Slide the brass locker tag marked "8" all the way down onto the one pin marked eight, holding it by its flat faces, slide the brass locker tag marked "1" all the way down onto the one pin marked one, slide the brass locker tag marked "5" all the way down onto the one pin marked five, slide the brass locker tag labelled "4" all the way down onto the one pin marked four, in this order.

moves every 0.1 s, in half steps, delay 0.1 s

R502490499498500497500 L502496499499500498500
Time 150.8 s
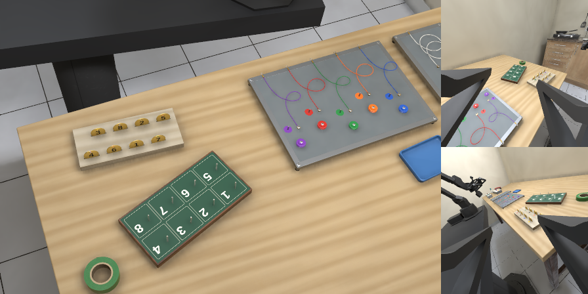C558 R397693420599517499498510401066 L545677457461508408412527539066

L492500486503502498500
L474506467511504494500
L450518443519510492500
L431528422530514489500
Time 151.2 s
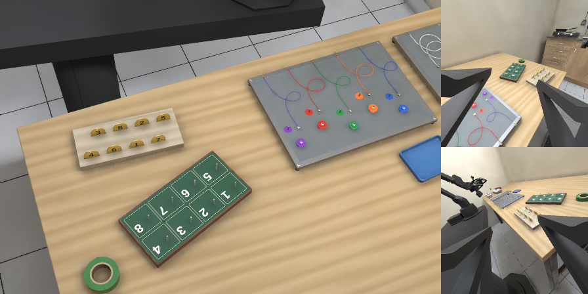C558 R397693420599517499498510400066 L543679455460512409413525542066

L417536410536518487500
L407540405539518485500
L403544403539520485500
L400546403539520482500
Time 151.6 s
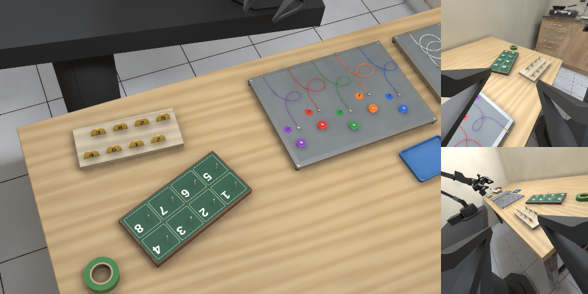C558 R397693420599517499498510400066 L529686442452533419420519556066

L400544403539520482500
L399542404539522482500
L399540404536522482500
L399538404536524482500
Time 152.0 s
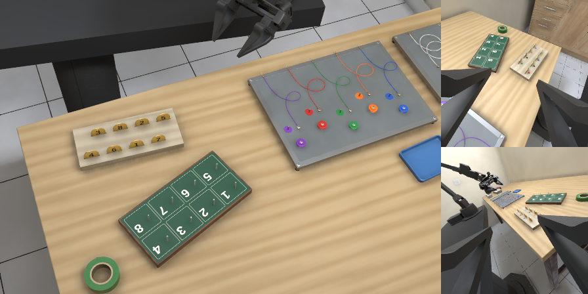C558 R397693420599517499498510400066 L512695428447556436428509569066

L400538406535524480500
L400538408535526480500
L399536411534528481500
L398534412535530483500
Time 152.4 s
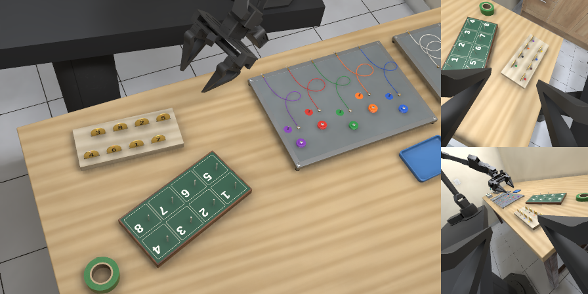C558 R397693420599517499498510400066 L496703413446573458436497577066

L402534414535528483500
L406534416536528484500
L418530425532524485500
L430524438526522487500
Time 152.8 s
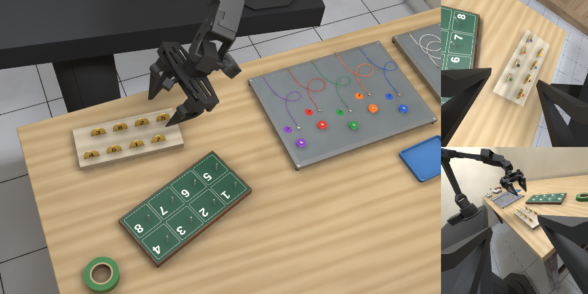C558 R397693420599517499498510400066 L481710400448584483447483583066

L451512454515516490500
hold
L488490484502504499500
hold
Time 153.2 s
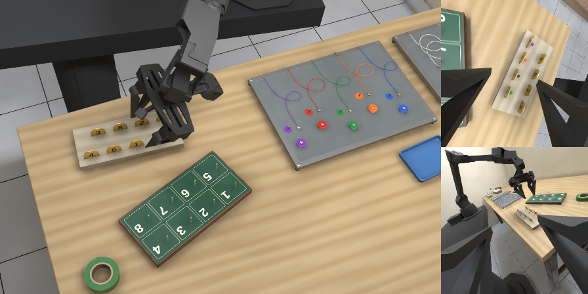C558 R397693420599517499498510400066 L474715394452587497453477585066

L495484491497500502460
L493480498490504500500
L485476507482508499500
L473480524472516497500
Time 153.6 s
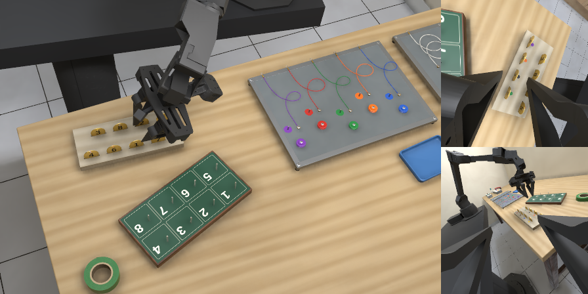C558 R397693420599517499498510400066 L474715394452588497453477585026

L458480541463522496500
L448488551461524495500
L445506556468520498500
L452524553478512497500
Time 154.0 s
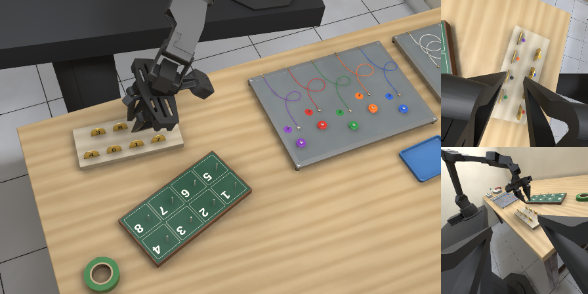C558 R397693420599517499498510400066 L468719401455589490463491593026

L467534542489506499500
L480526526
L489508511496500501500
hold
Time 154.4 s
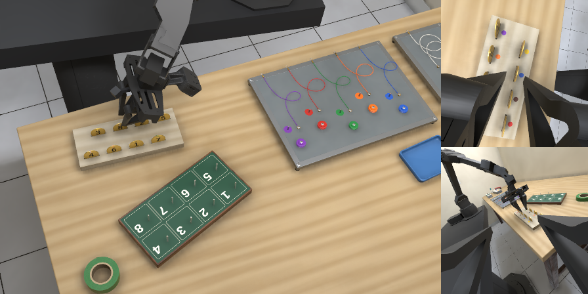C558 R397693420599517499498510400066 L463727409456589488467497594026

hold
L496492498
L498504497
L500516497
L500528497
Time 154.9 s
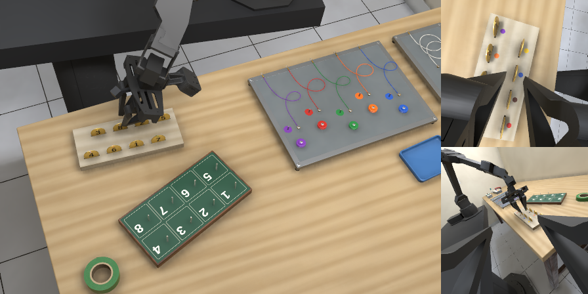C558 R397693420599517499498510400066 L463728409456589487467497594026

L502528496
L502520496
hold
hold
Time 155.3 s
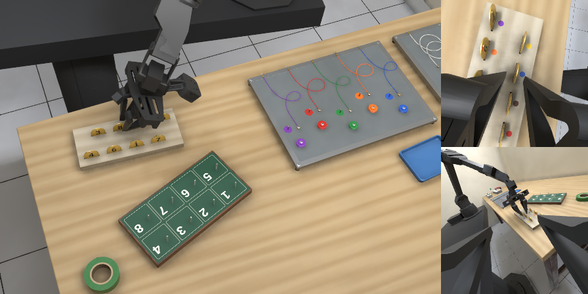C558 R397693420599517499498510400066 L463733409456589488468497595026

L501494494
L501494494498498501474
hold
hold
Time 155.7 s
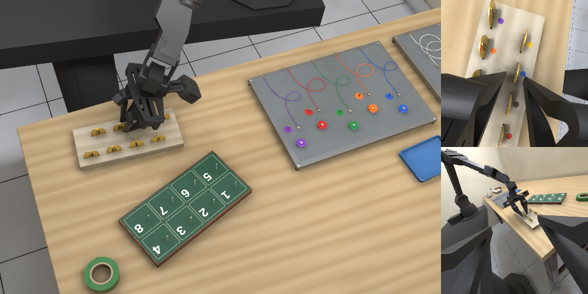C558 R397693420599517499498510400066 L463734409456589488467497594014

hold
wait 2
L497450490495500504500
L495410484490502503500
L495382478483512498500
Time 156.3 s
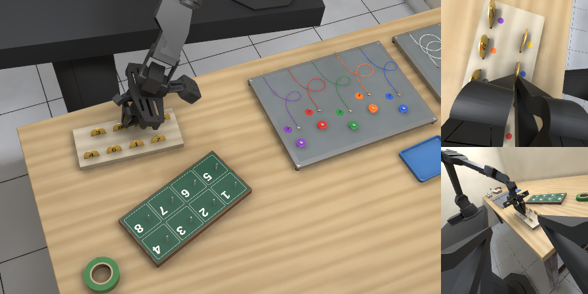C558 R397693420599517499498510400066 L463734409456589488467497594001

L492372471475524494500
L495408471472532487500
L497448474474538483500
L498466471473540478500
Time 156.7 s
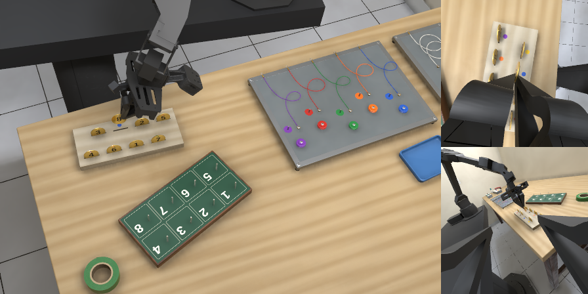C558 R397693420599517499498510400066 L464723407459590487476504597001

L498470471473540478500
L498478471473540478500
L499480473473540478500
L499482470474540477500
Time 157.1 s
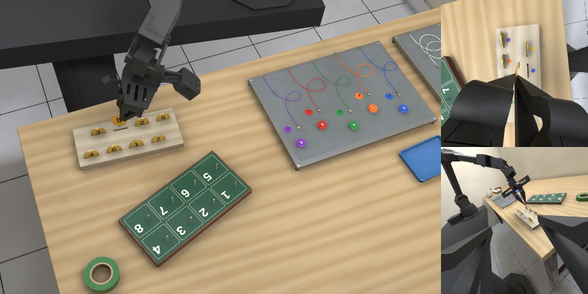C558 R397693420599517499498510400066 L465720404467593483499518598001

L501482469474538477500
L501480469476538476500
L499478470476540476500
L498478468476540476500
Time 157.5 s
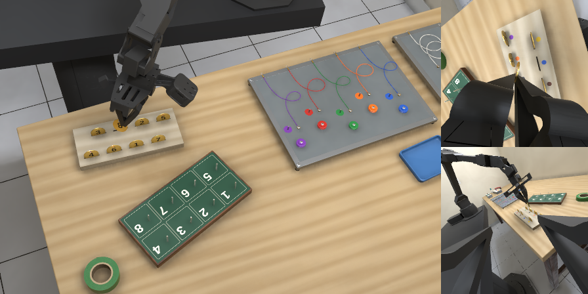C558 R397693420599517499498510400066 L466720400476594478523528593001

L498480468476540476500
L501480469477538475500
L501480469477538475500
L501480469479538473500
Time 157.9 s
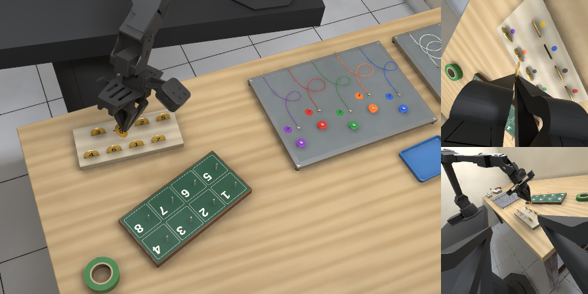C558 R397693420599517499498510400066 L467719396484595472548533582001

L500480467479540473500
L500480467481540472500
L500480467481538472500
L500482467481538469500
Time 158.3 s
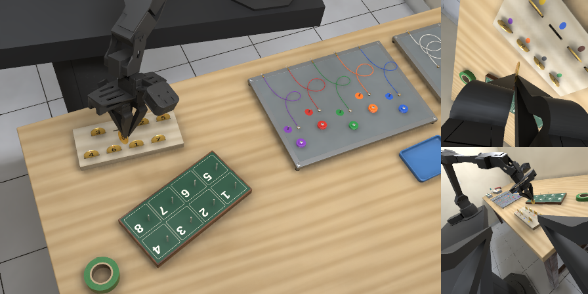C558 R397693420599517499498510400066 L468719392492594466569530566001

L500482467481538469500
L500482467481538469500
L501482466482536471500
L501480466484536470500
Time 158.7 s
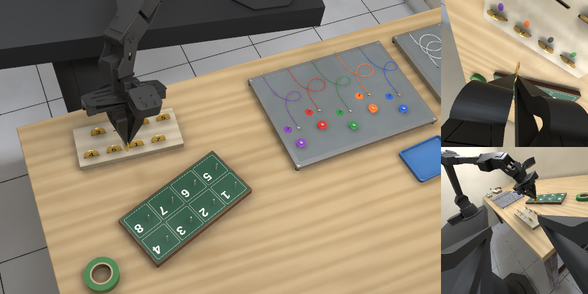C558 R397693420599517499498510400066 L469719388500591459586521547001

L501480466484536470500
L501480466484536467500
L500480467484536467500
L500480467484536467500
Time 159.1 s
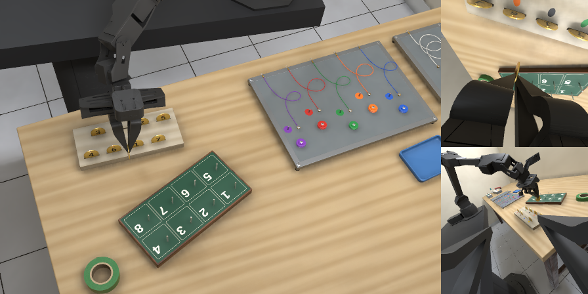C558 R397693420599517499498510400066 L470719384507588453596507528001

L500480464484536467500
L500480464484536467500
L500478464486536466500
L498480466486534466500
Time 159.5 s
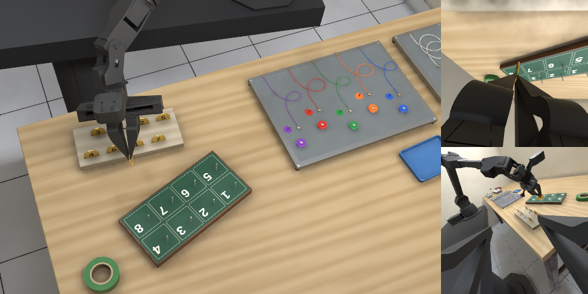C558 R397693420599517499498510400066 L472720380514583446599488508001

L498480466487534464500
L498480466487534464500
L498478466487534464500
L498478466489532463500
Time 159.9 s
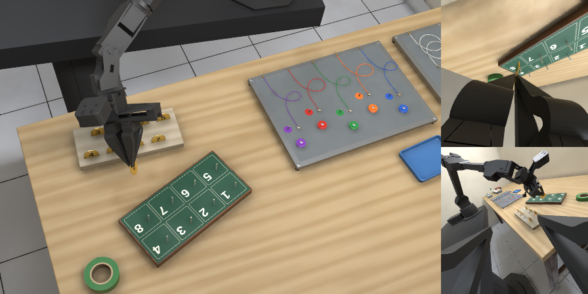C558 R397693420599517499498510400066 L473720376520577439594468490001

L498478466489532463500
L498480466489532463500
L501480466490530462500
L500480464490530462500
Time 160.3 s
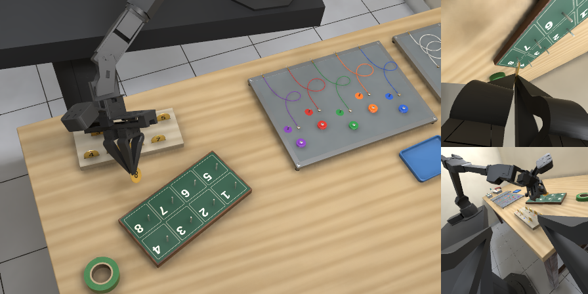C558 R397693420599517499498510400066 L474720372525570433582448476001

L503480465490528462500
L503482465490528462500
L503482465489528460500
L503482465491528459500
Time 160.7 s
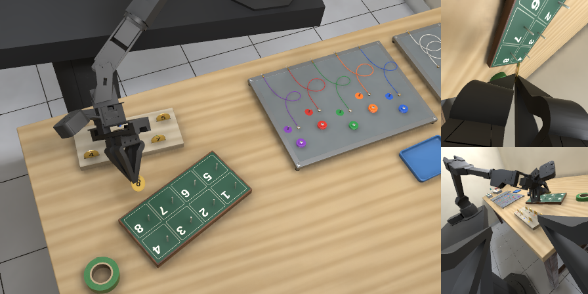C558 R397693420599517499498510400066 L476721368528563427563431465001

L504482463491528459500
L503484462491526459500
L505488458492524461500
L503498452492522463500
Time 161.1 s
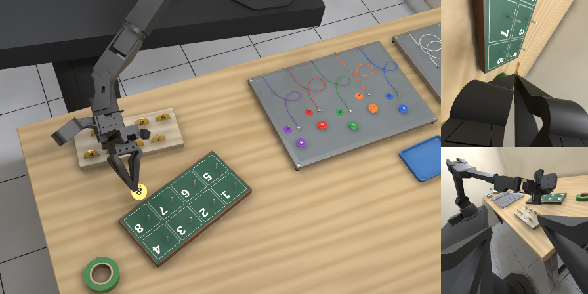C558 R397693420599517499498510400066 L476722364530554422538418458001

L502508448492518471500
L500516449494512482500
L498516456
L497504467
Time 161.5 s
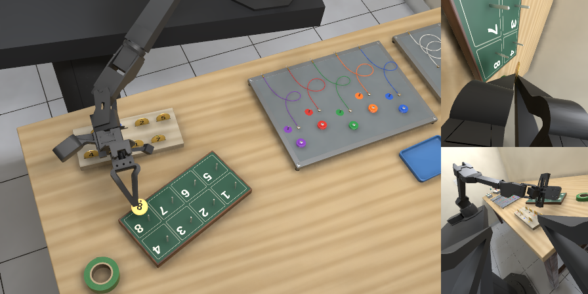C558 R397693420599517499498510400066 L477726358531548418518412456001

hold
hold
hold
L506460488489500506500
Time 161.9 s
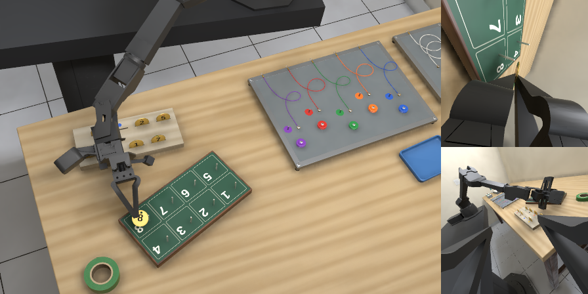C558 R397693420599517499498510400066 L477730355531547417516412456001

L514448486483500508500
L517446486
hold
hold
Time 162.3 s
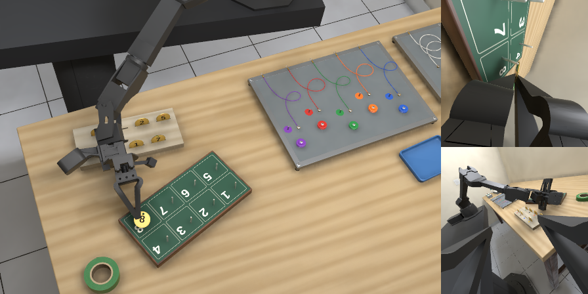C558 R397693420599517499498510400066 L479731355531545416517411458001

L497436487489502506500
hold
hold
L497444492
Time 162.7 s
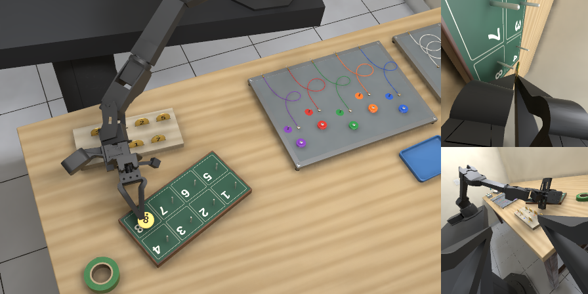C558 R397693420599517499498510400066 L480731354531545416517411459001

L498448494
L498448494
hold
hold
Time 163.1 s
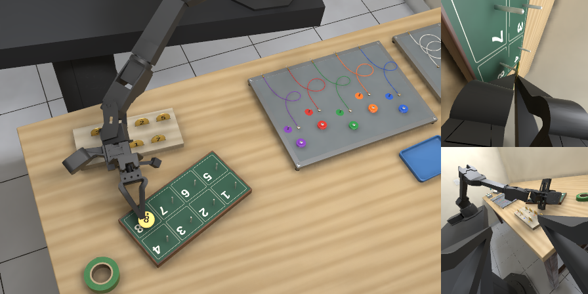C558 R397693420599517499498510400066 L480732355530545416517411459001

L499448488
L501452489
hold
hold
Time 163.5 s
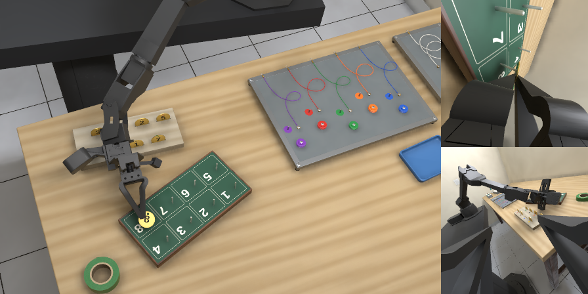C558 R397693420599517499498510400066 L480731355530544416517410459001

hold
hold
L497472490
L497488490
L497492490
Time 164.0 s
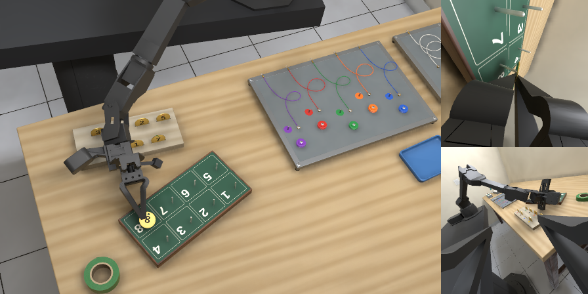C558 R397693420599517499498510400066 L481731355530544415518410460001

hold
hold
L497482490
L497480490495500504510
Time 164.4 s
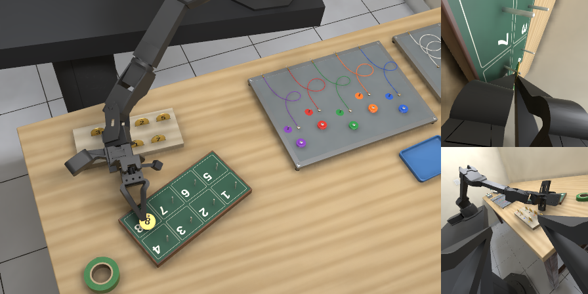C558 R397693420599517499498510400066 L481733355530543415518410461001

L497480490495500504507
hold
hold
L497476490494500502524
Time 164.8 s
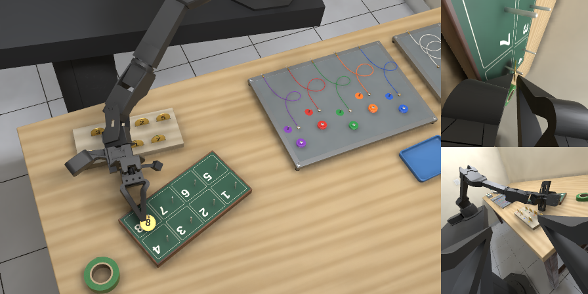C558 R397693420599517499498510400066 L481734355530543415518410460006

hold
hold
hold
hold
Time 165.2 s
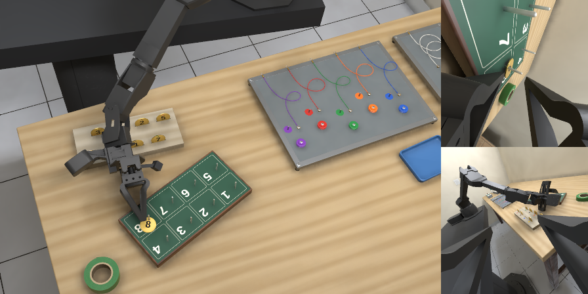C558 R397693420599517499498510400066 L481733355530543415518410461030

hold
hold
hold
L481472489
L469460489495498504500
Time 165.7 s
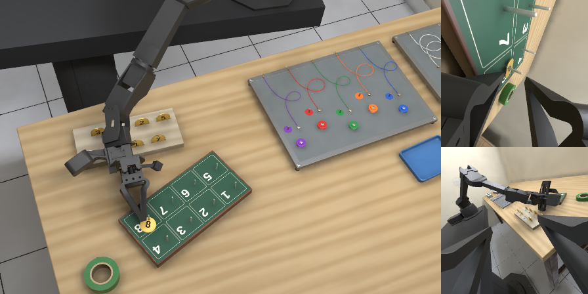C558 R397693420599517499498510400066 L481733355530543415518410461030

L464418490
L467380493493498511497
L474370500493492523500
L483360501490484539500
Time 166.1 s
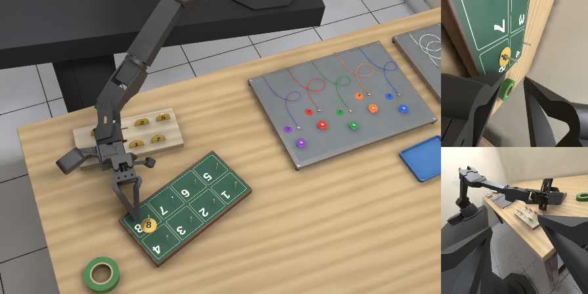C558 R397693420599517499498510400066 L477730355530545416518411458027

L491382505492478547500
L493414511491474550500
L493436513494474551500
L494446515496474549500
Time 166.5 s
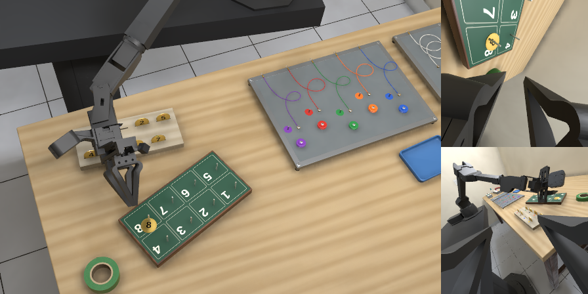C558 R397693420599517499498510400066 L476720357530551419542417463027

L495446517496474547500
L495446517496474547500
L497446515496472547500
L497448515496472547500
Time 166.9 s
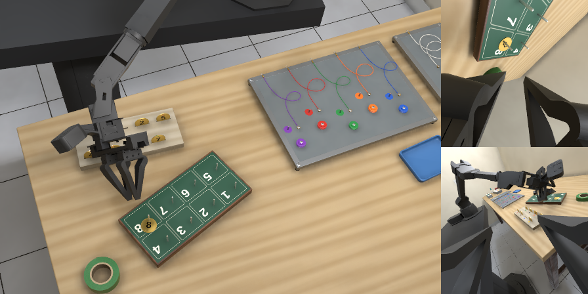C558 R397693420599517499498510400066 L476721360528559424565431470027

L498448514496472547500
L498448514498472545500
L499446511498470545500
L499446511498470545500
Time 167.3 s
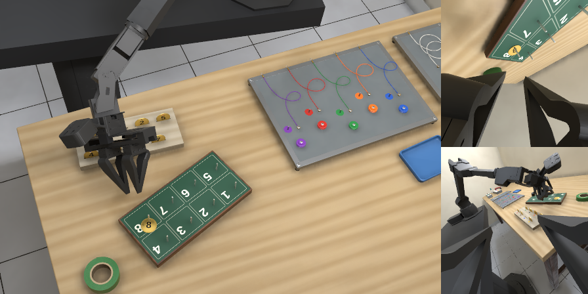C558 R397693420599517499498510400066 L475721364525567430583448480027

L499448511498468545500
L497448512499470544500
L497450512499468544500
L497450512501468543500
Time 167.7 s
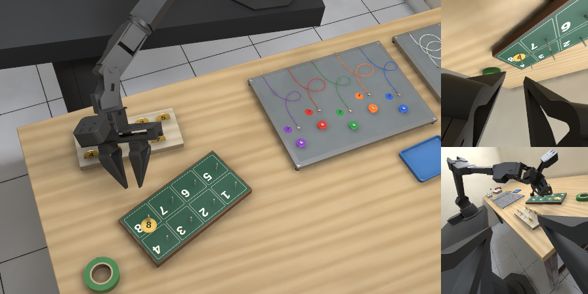C558 R397693420599517499498510400066 L475721367521574436595469495027

L497450512501468543500
L497448512501468543500
L497448512501468543500
L497448512502466542500
